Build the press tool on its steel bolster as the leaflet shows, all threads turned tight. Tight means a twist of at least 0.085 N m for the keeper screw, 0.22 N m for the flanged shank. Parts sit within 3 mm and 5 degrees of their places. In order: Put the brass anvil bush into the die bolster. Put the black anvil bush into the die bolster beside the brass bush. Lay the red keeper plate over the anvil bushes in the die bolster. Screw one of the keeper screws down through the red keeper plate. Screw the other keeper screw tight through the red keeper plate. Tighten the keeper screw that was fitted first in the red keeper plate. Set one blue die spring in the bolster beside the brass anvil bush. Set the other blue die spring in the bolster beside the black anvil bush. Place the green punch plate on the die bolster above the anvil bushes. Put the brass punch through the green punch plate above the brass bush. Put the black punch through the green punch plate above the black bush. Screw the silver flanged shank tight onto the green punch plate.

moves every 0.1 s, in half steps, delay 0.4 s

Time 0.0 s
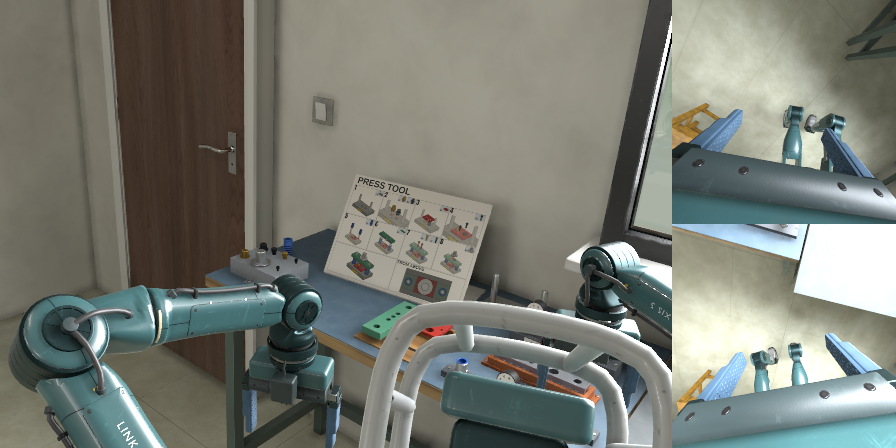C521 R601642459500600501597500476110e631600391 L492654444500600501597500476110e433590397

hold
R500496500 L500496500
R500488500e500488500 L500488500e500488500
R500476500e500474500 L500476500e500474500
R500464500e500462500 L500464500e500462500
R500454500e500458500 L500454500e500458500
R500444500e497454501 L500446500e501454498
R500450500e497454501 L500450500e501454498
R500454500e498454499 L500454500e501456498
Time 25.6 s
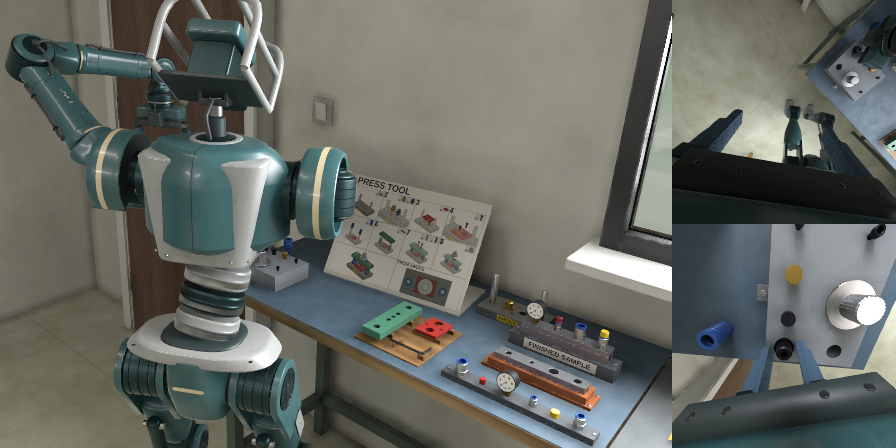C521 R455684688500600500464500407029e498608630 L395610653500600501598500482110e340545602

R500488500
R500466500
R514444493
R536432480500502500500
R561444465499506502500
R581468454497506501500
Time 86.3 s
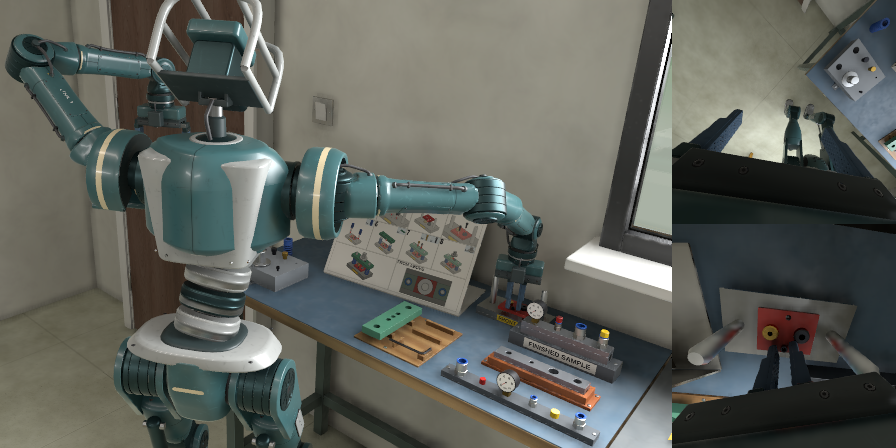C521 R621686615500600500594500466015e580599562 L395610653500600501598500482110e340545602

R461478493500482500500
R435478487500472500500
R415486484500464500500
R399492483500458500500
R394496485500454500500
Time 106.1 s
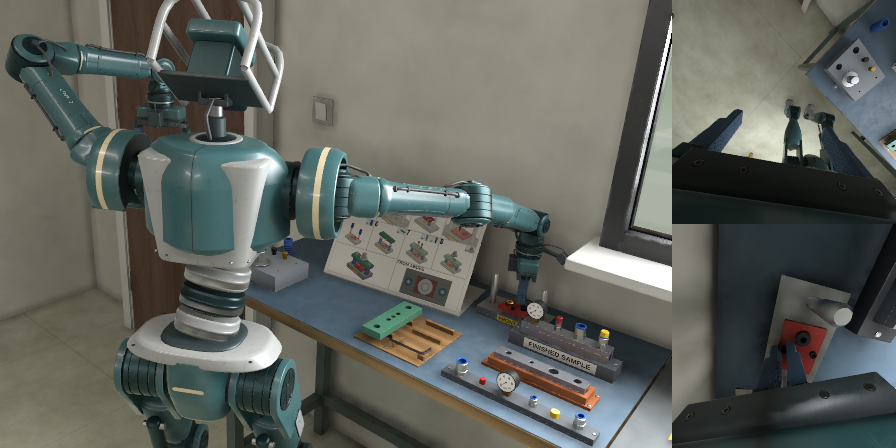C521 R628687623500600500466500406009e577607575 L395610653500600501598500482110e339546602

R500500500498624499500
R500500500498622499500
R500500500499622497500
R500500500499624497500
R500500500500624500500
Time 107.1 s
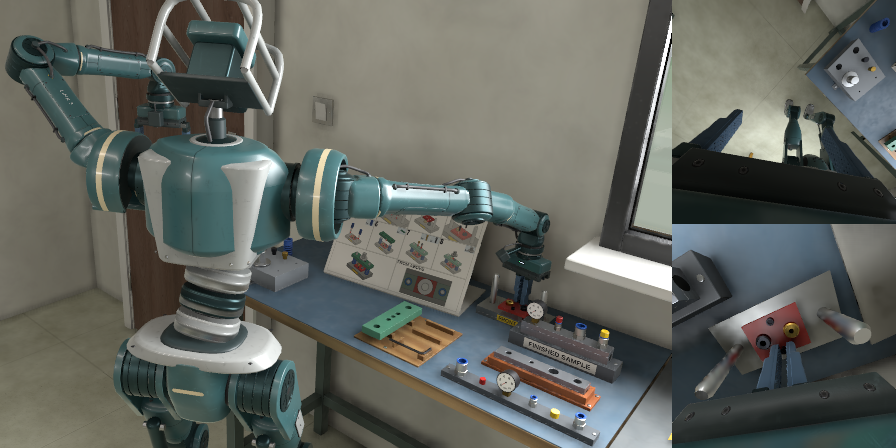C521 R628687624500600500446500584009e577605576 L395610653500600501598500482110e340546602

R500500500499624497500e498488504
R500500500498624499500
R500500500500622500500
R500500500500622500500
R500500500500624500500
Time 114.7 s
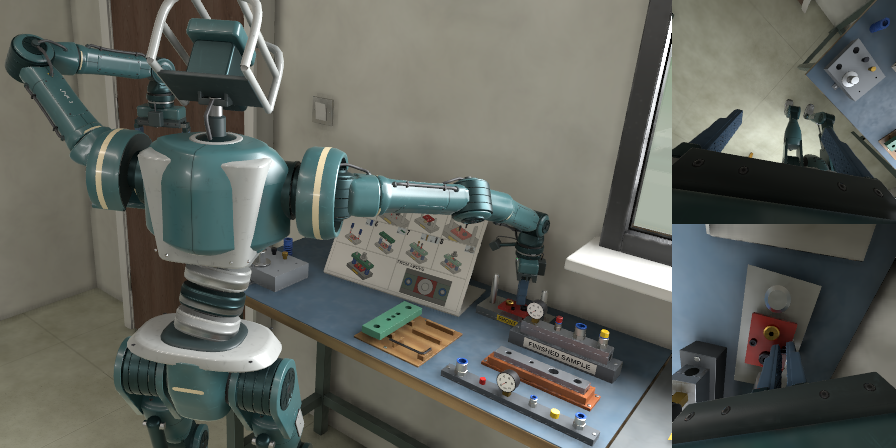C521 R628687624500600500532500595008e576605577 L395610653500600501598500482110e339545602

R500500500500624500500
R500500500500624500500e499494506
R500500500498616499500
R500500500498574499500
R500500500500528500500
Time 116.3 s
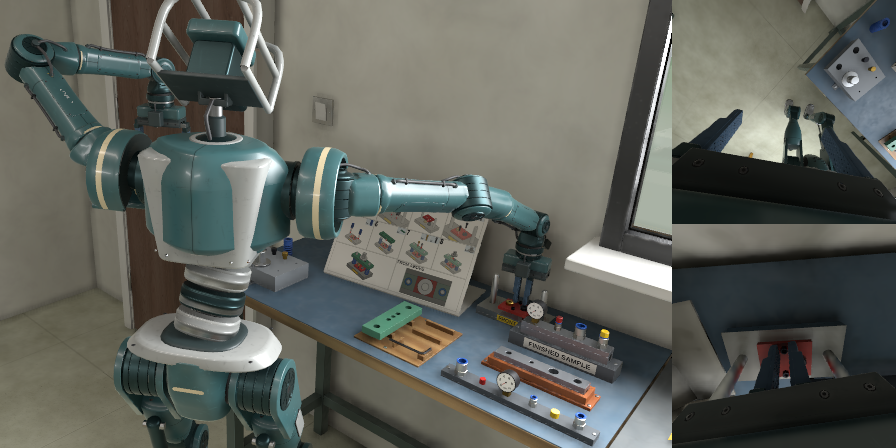C521 R628687624500600500586500449013e576604578 L395610653500600501598500482110e339545602

R501500498502378501500
R501500498500378500500
R500500500500378500500
R499500502500376500500
R502500501500376500500
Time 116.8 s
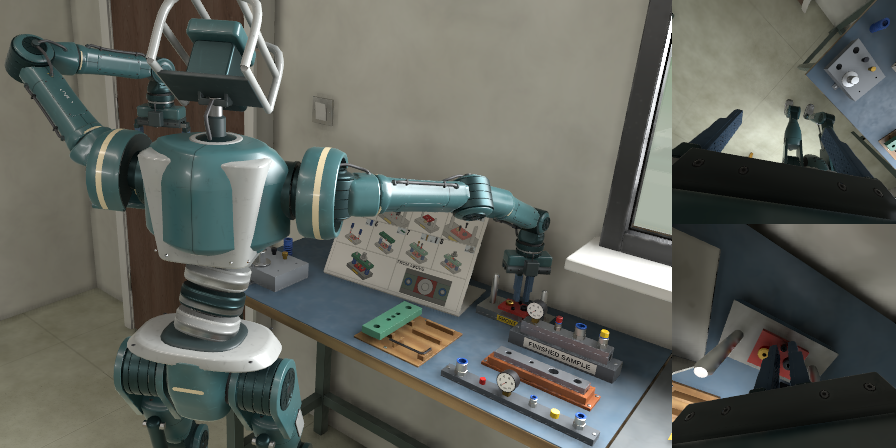C521 R628686624500600500599500514013e577603577 L395610653500600501598500482110e339545602

R502500501500376500500
R500500500500378500500
R500500500499378502500
R502500501499376502500
R501500503502376501500
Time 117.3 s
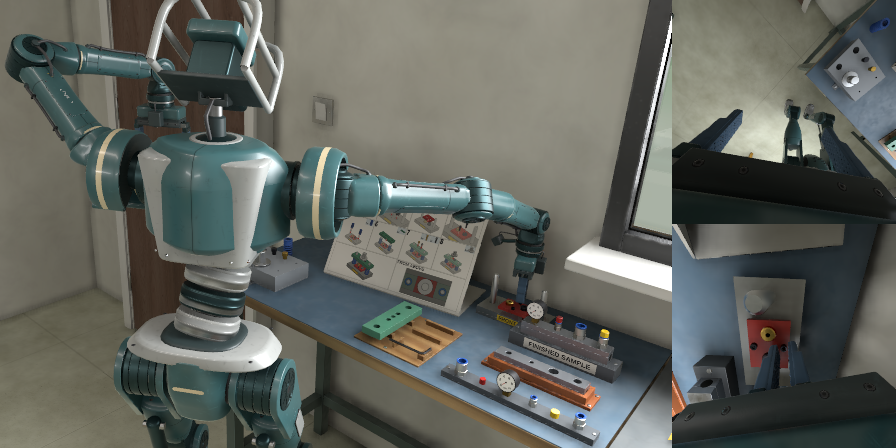C521 R628686624500600500532500595013e577604576 L395610653500600501598500482110e339545602

R499502502502376501500
R500500500500378500500
R500500500500378500500
R500500500502376501500
R502500501501376503500
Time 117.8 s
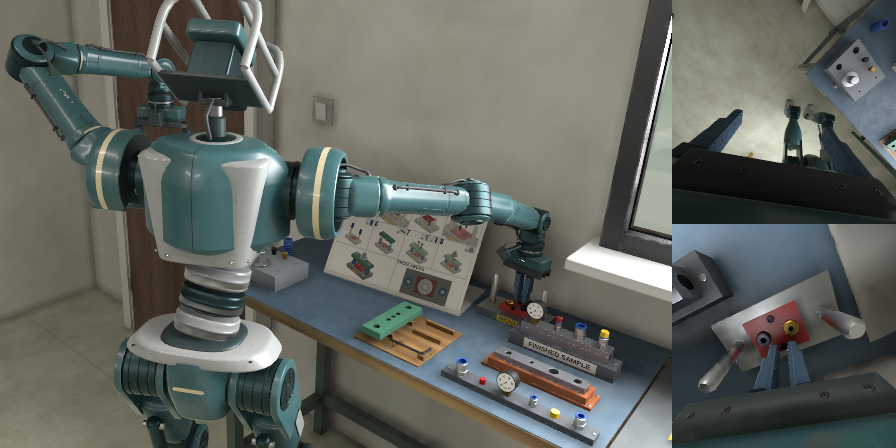C521 R628686624500600500429500570013e576606576 L395610653500600501598500482110e339545602

R502500501500378500500e500496509
R500500500500378500500
R500500500500376500500
R500500500500376500500
R500500500499376502500
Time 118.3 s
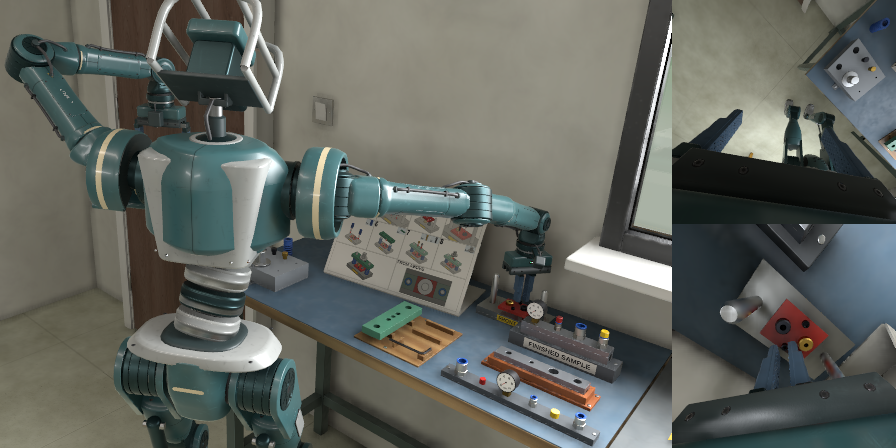C521 R629686624500600500405500468013e576607575 L395610653500600501598500482110e339545602

R500500500499376502500
R500504500502390501500
R500510500502414501500
R499510497500444500500
R496506498500474500500
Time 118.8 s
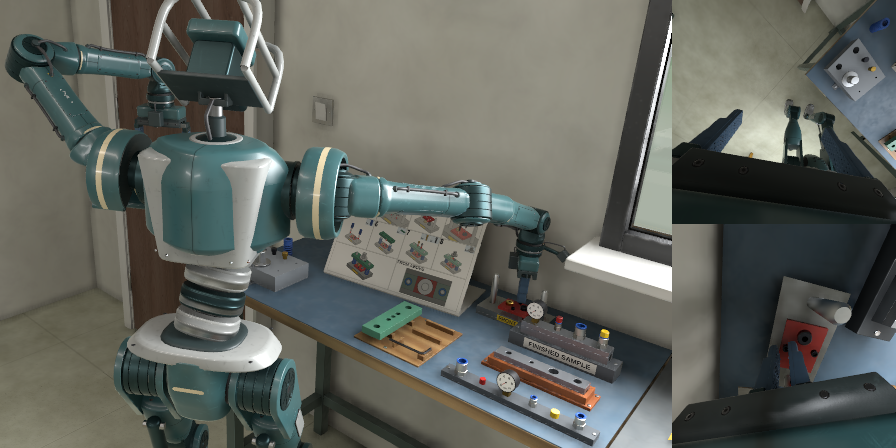C521 R629686624500600500487500401013e576607576 L395610653500600501598500482110e339545602

R496502498
R499500497
hold
hold
hold
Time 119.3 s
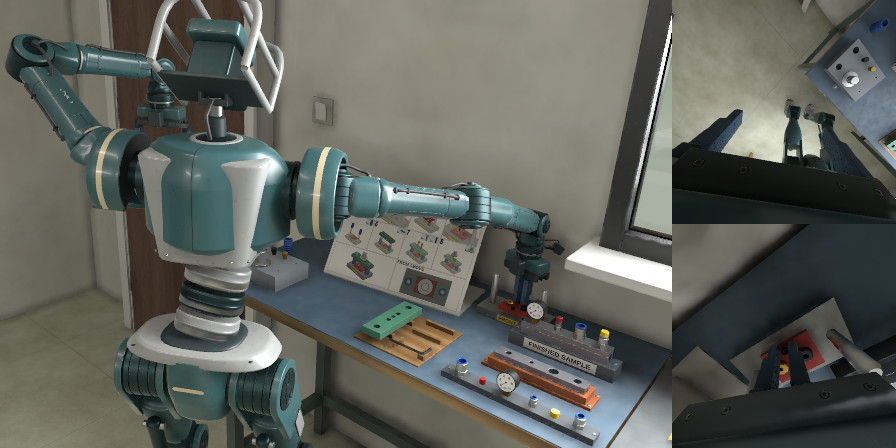C521 R628687624500600500551500414013e576608575 L395610653500600501598500482110e339545602

R500500500500500500495
hold
R500500500500500500497
hold
R500500500500500500497
hold
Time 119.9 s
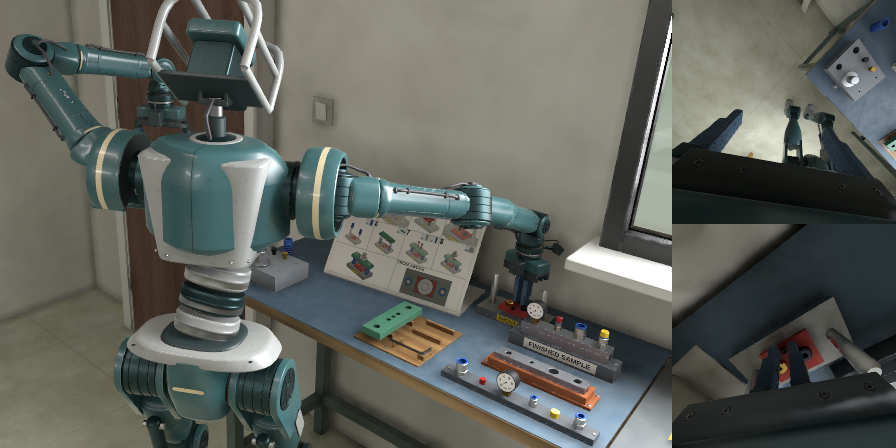C521 R628687623500600500551500414010e577608575 L395610653500600501598500482110e339545602

R500500500500526500500
R500500500498574499500
R500500500498608499500
R500500500500620500500
R500500500500624500500
R500500500500624500500
R500500500498624499500e498492504
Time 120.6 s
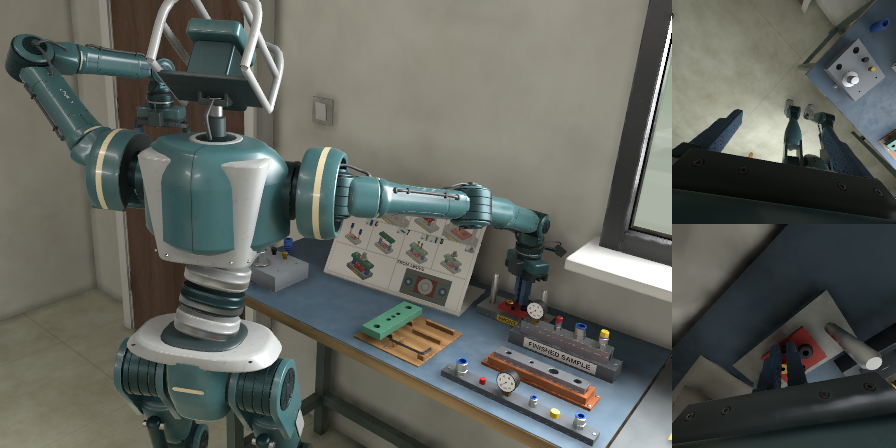C521 R628687623500600500530500405009e576608575 L395610653500600501598500482110e339545602

R500500500498624499500
R500500500500622500500
R500500500501622498500
R500500500499624497500
R500500500498624499500
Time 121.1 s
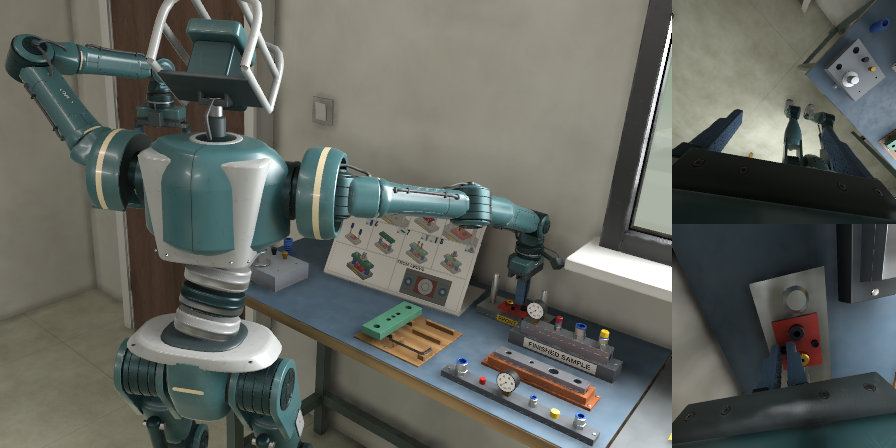C521 R628687623500600500428500430009e576607576 L395610653500600501598500482110e339546602

R500500500500622500500
R500500500500622500500
R500500500500624500500
R500500500498624499500e497492505
R500500500498624499500
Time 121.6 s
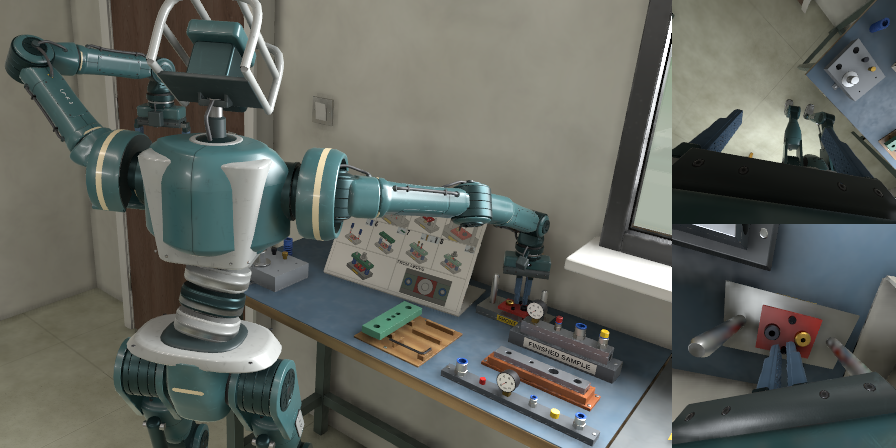C521 R628687623500600500406500533009e576607576 L395610653500600501598500482110e339546602

R500500500498624499500
R500500500498622499500
R500500500498622499500
R500500500501624498500
R500500500501624498500
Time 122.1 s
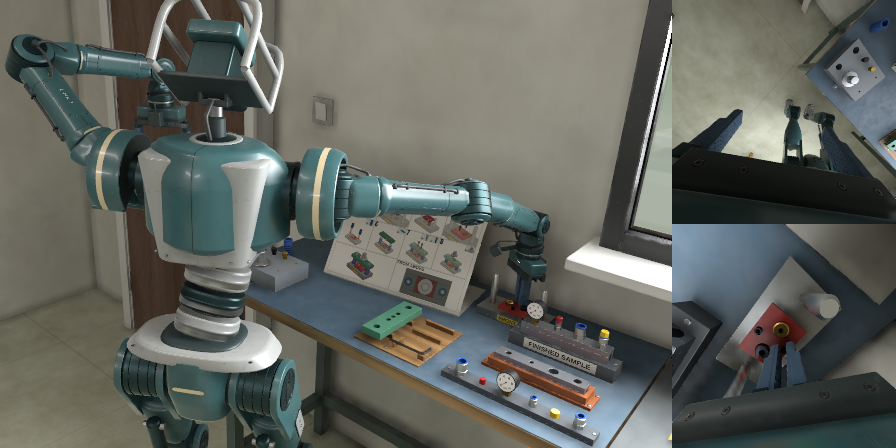C521 R628687623500600500488500599009e576606576 L395610653500600501598500482110e339546602

R500500500500624500500
R500500500498622499500
R500500500498622499500
R500500500500624500500e500496509
R500500500500598500500
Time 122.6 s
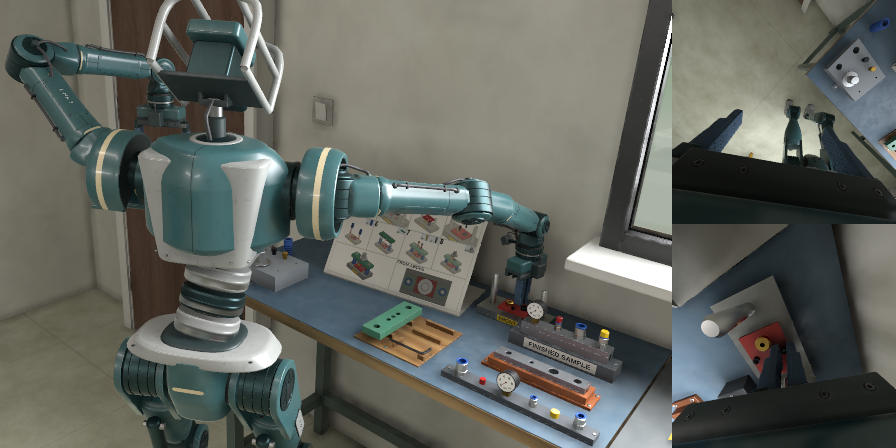C521 R628687624500600501584500554009e577605576 L395610653500600501598500482110e339546602

R500500500500550500500
hold
hold
R500500500500498500504
hold
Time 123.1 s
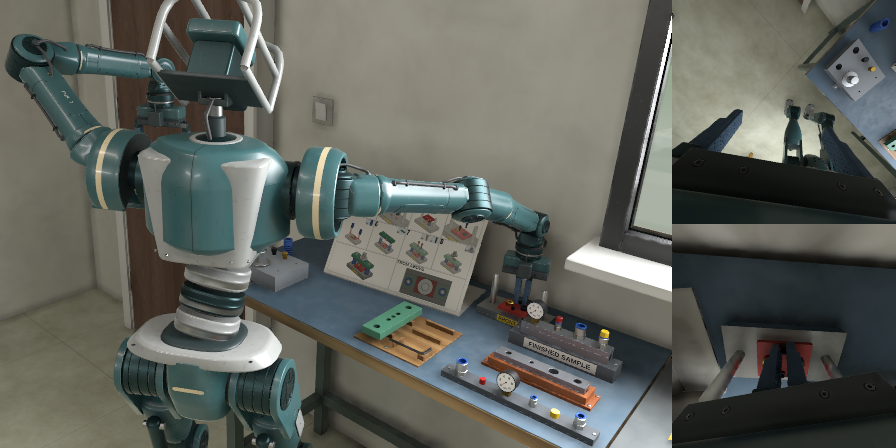C521 R628688624500600500589500454009e576604577 L395610653500600501598500482110e339545602

hold
hold
R500498500500496500500
R500492500500476500500
R500488500500450500500
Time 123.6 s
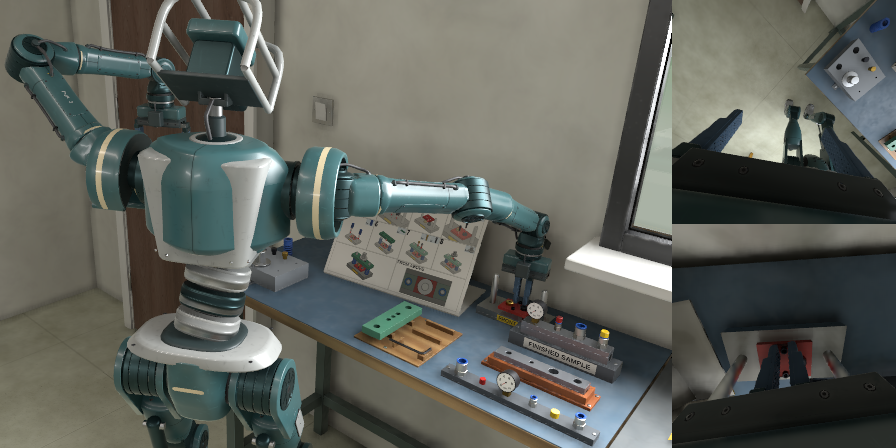C521 R628687624500600500586500449013e576604577 L395610653500600501598500482110e339545602

R500490500500418500500
R500496500500392500500
R500500500499380502500
R500502500499376502500
R500500500502376501500
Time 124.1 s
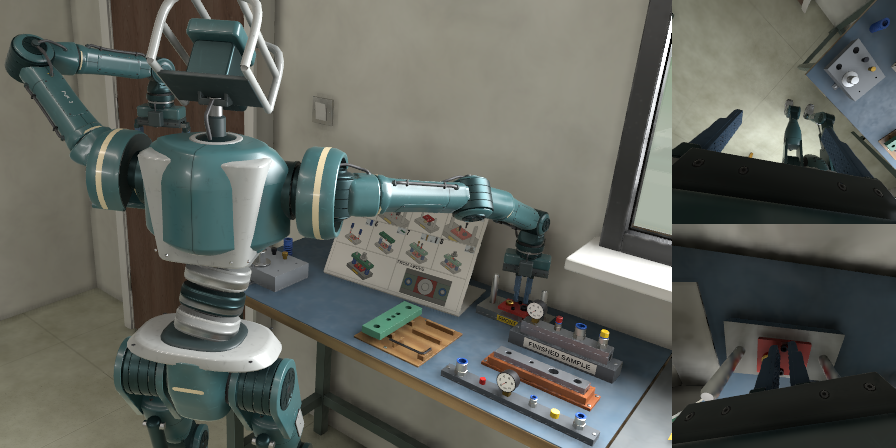C521 R628686624500600500596500472013e576604577 L395610653500600501598500482110e339545602

R500500500502376501500
R500500500500376500500
R501500503500376500500
R502500501500378500500e499498502
R500500500502378501500
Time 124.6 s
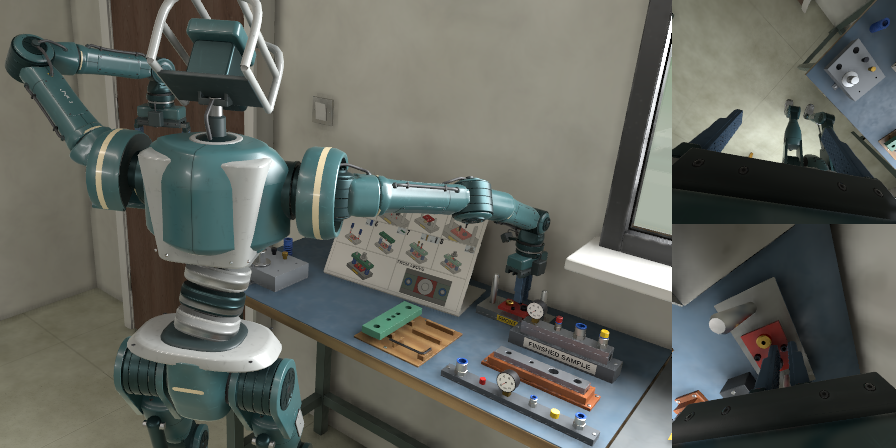C521 R628686624500600500569500572013e577604576 L395610653500600501598500482110e339545602

R500500500502376501500
R502500501500376500500
R502500501500376500500
R500500500499376502500
R500500500500376500500
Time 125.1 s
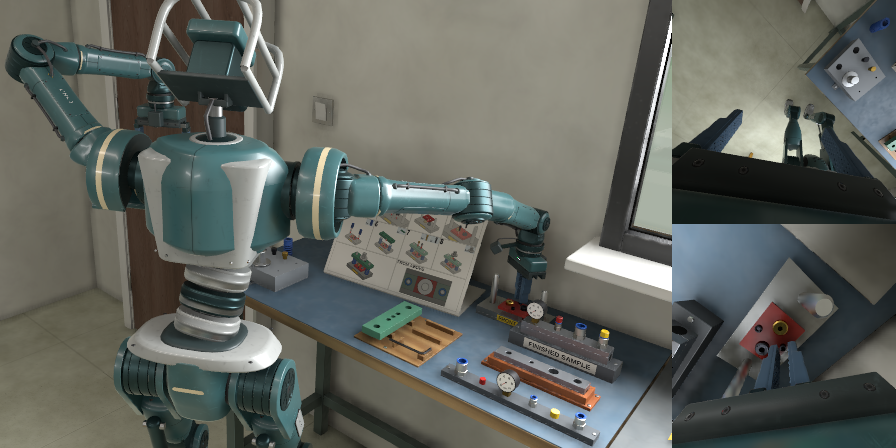C521 R628686624500600501466499594013e577605576 L395610653500600501598500482110e339546602

R501500503502376501500
R502500501502378501500
R500502500500378500500
R500500500500376500500e500496504
R500500500500376500500
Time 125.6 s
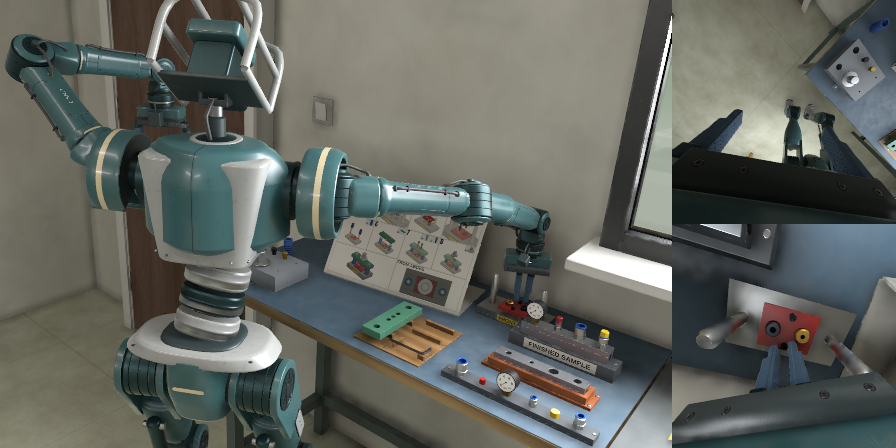C521 R628686624500600500401500510013e577606576 L395610653500600501598500482110e339546602

R502498501500376500500
R500500500499376502500
R500500500499376502500
R500502500502382501500
R500508500502402501500
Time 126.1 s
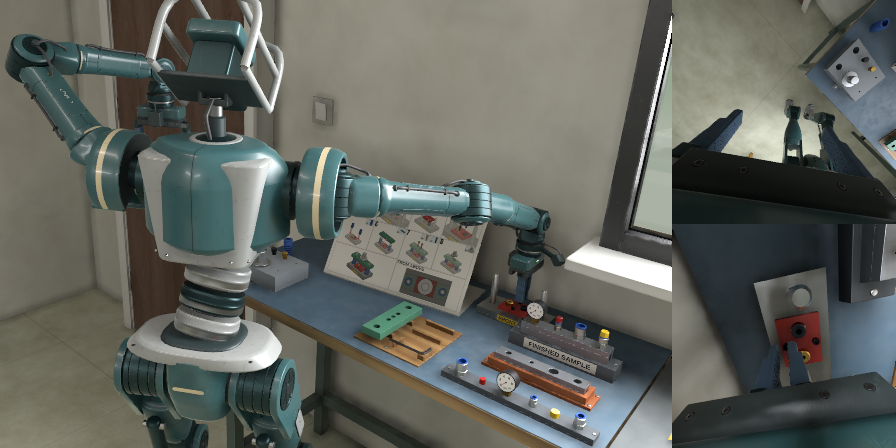C521 R628686624500600500447500415013e576606576 L395610653500600501598500482110e339545602

R500512500500426500500
R496510498500458500500
R495504497
hold
hold
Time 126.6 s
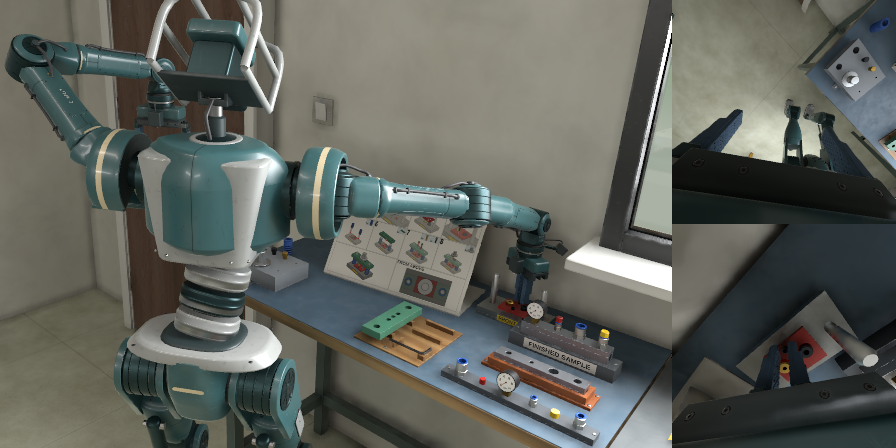C521 R629687624500600500542500409013e576607576 L395610653500600501598500482110e339545602

hold
R500500500500500500495
hold
R499500502500500500497
hold
R500500500500526500497
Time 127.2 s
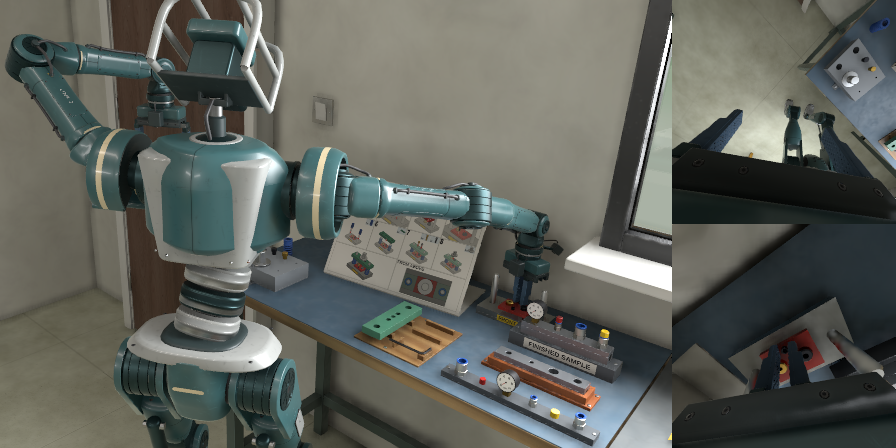C521 R628687624500600500553500415013e577608575 L395610653500600501598500482110e339545602

R500500500500574500500
R500500500500610500500
R500500500500622500500
R500500500498624499500
R500500500498624499500e499494506
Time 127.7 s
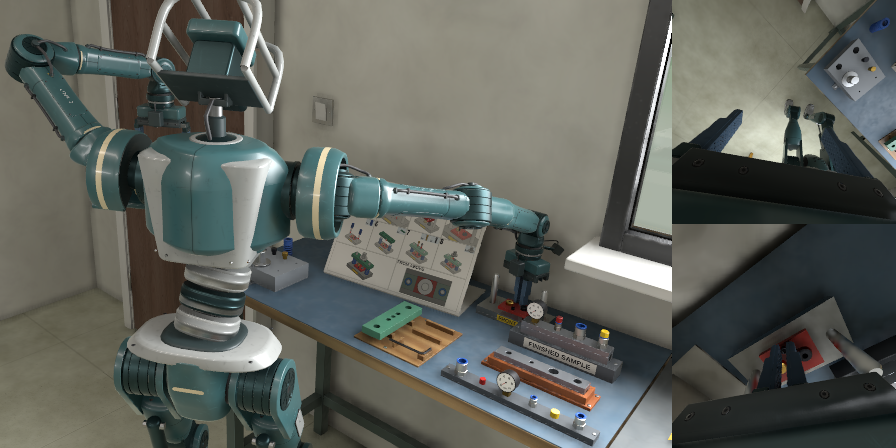C521 R628687623500600500547500412008e576608575 L395610653500600501598500482110e339545602

R500500500500624500500
R500500500500624500500
R500500500500624500500
R500500500498624499500
R500500500498624499500
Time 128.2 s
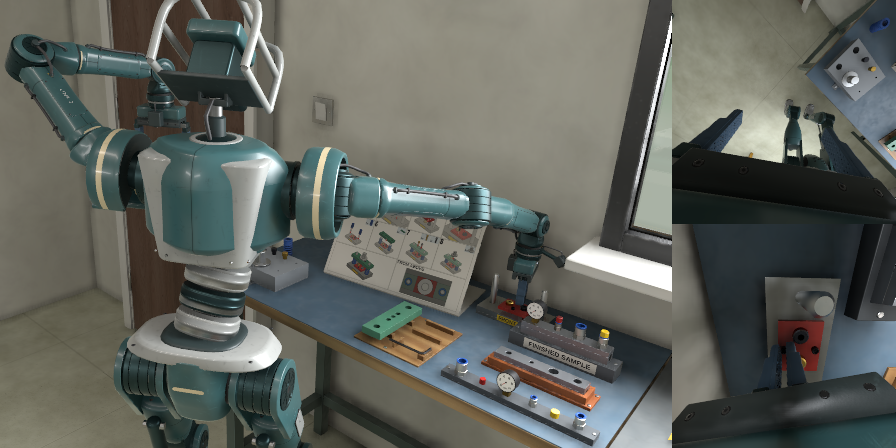C521 R628687623500600500447500415008e576607576 L395610653500600501598500482110e339546602

R500500500498622499500
R500500500499622497500
R500500500499624497500e500490500
R500500500500624500500
R500500500500624500500
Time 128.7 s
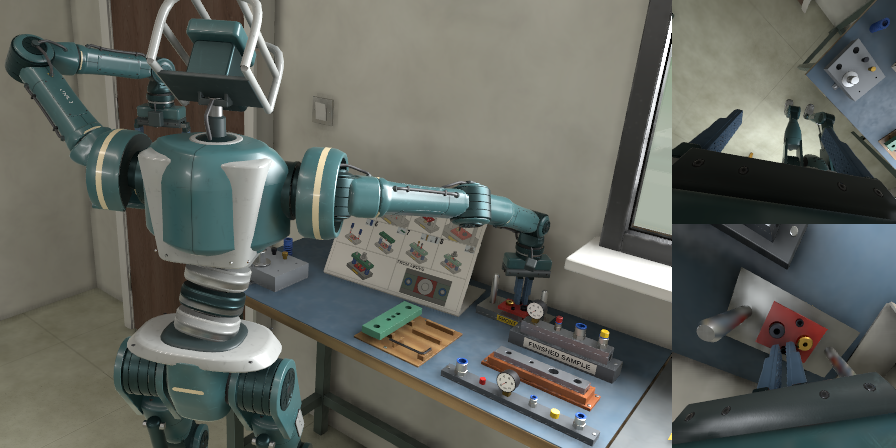C521 R628688624500600500401500511008e576607576 L395610653500600501598500482110e339546602

R500500500498624499500
R500500500498624499500
R500500500500624500500
R500500500501622498500
R500500500498622499500
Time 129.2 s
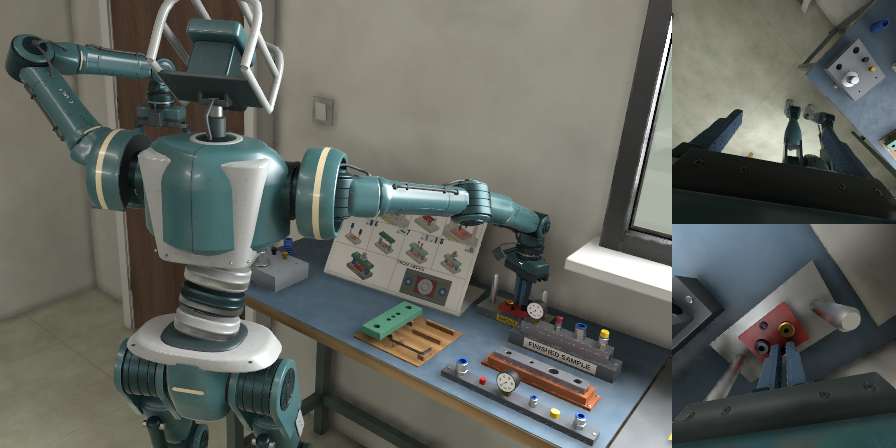C521 R628688624500600500466500594008e576606576 L395610653500600501598500482110e339546602

R500500500498624499500
R500500500500624500500e499492506
R500500500500624500500
R500500500498624499500
R500500500498624499500
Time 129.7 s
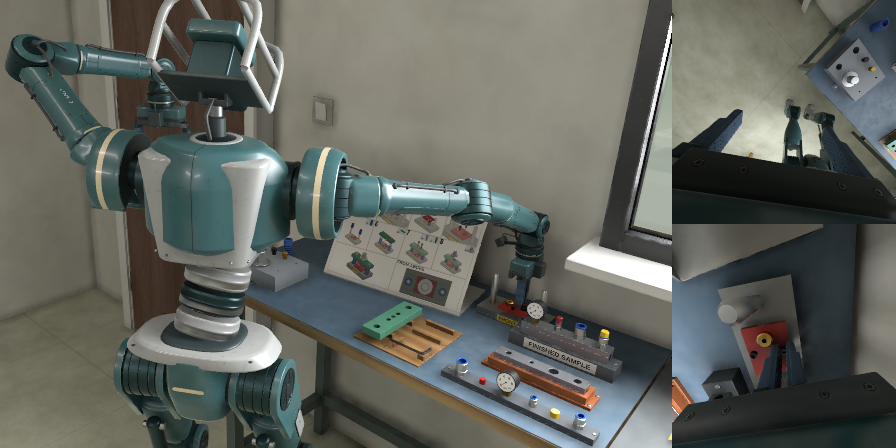C521 R628688623500600500569500572008e576606576 L395610653500600501598500482110e339546602

R500500500500596500500
R500500500500550500500
hold
hold
hold
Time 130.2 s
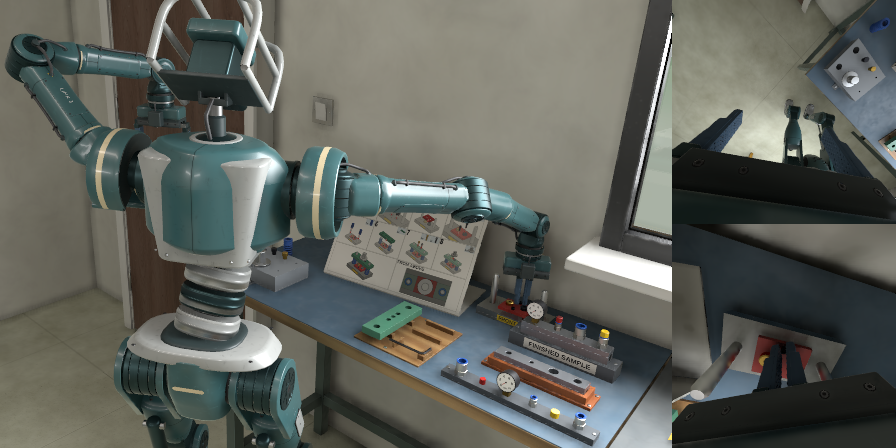C521 R628688623500600500595500469008e576605578 L395610653500600501598500482110e339545602

R500500500500500500505
hold
hold
hold
R500496500500486500500
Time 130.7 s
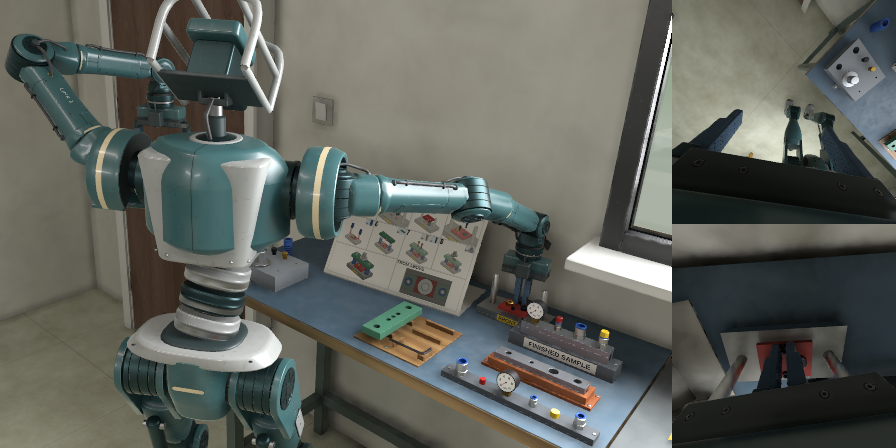C521 R628688623500600500586500449008e576605578 L395610653500600501598500482110e339545602

R500488500500462500500
R500486500500432500500
R500492500502402501500
R500498500502384501500
R500500500500378500500
R500500500500378500500
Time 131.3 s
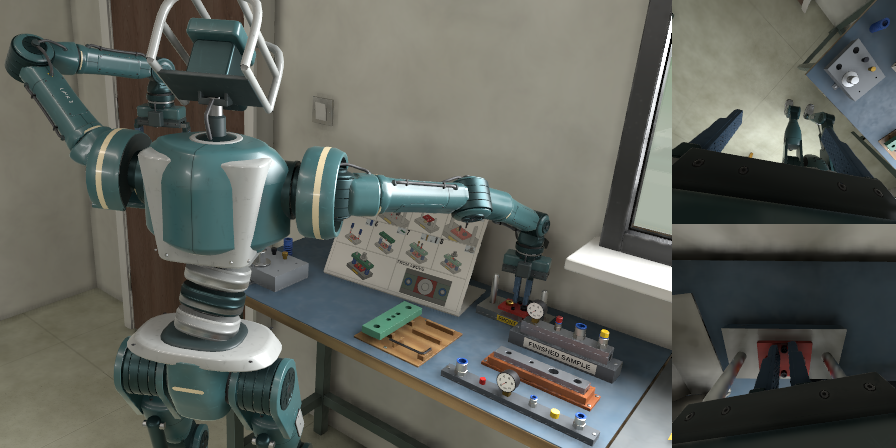C521 R628687624500600500591500460013e576604577 L395610653500600501598500482110e339545602

R500500500500378500500
R502502501500376500500
R500502500500376500500
R500500500502376501500
R500500500502378501500e501498503
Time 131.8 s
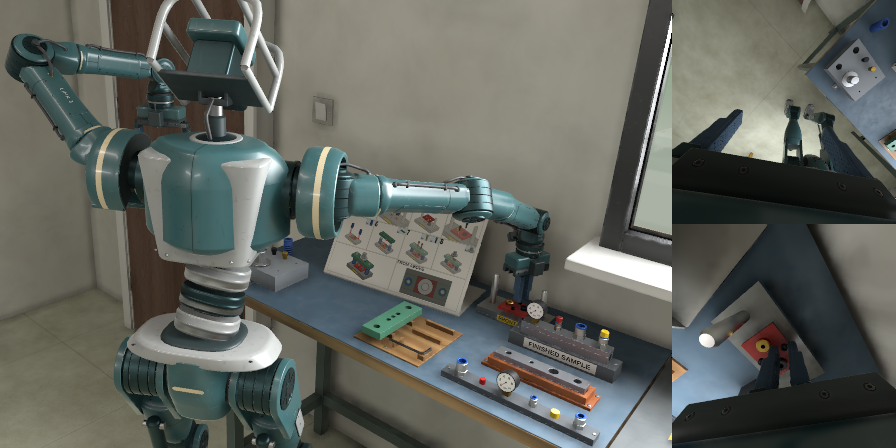C521 R628686624500600500584500555013e577604576 L395610653500600501598500482110e339545602

R502500501500378500500
R501500503500376500500
R500500500500376500500
R500500500500376500500
R502500501500376500500
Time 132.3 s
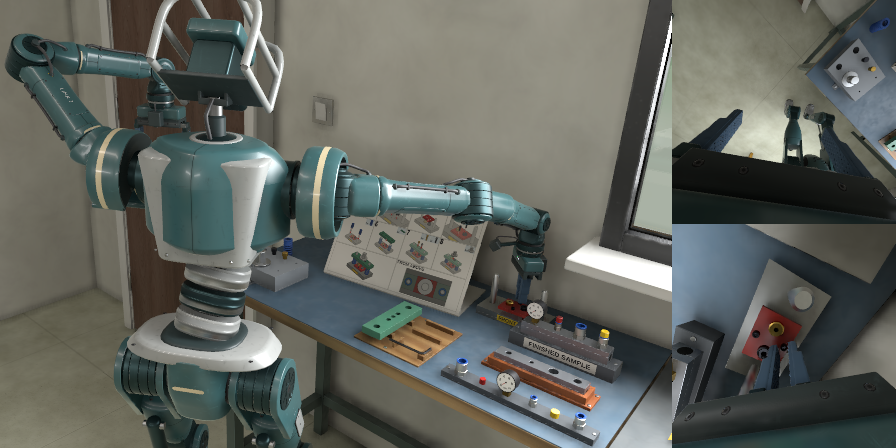C521 R628686623500600500488500599013e577605575 L395610653500600501598500482110e339545602

R502500501499378502500
R500500500499378502500
R499500502502376501500
R500500500502376501500
R502500501500376500500
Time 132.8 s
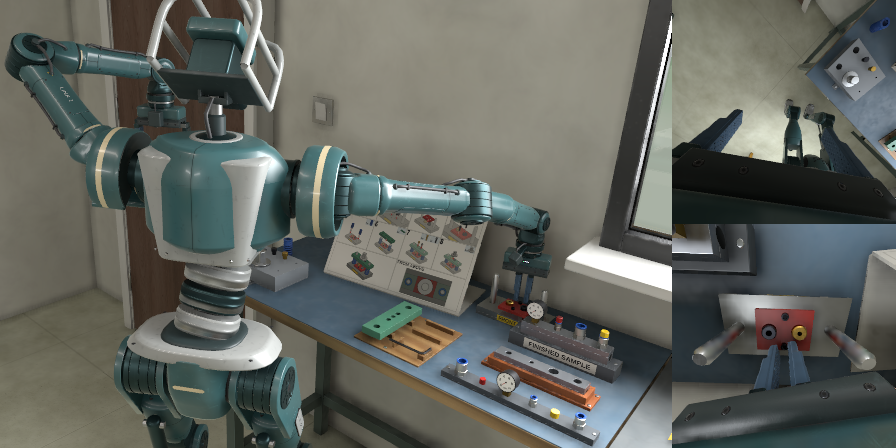C521 R628686624500600500405500533013e576606576 L395610653500600501598500482110e339545602

R502500501500376500500
R500500500499378502500
R500500500499378502500
R500500500502376501500e503496499
R500504500502388501500
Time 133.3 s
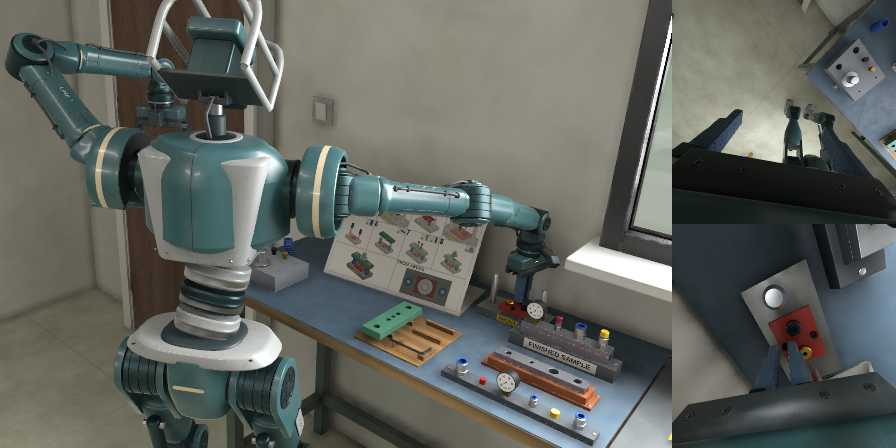C521 R629686624500600500429500430013e576607576 L395610653500600501598500482110e339545602

R500512500500412500500
R498514499500444500500
R496508498500474500500
R497502496
hold
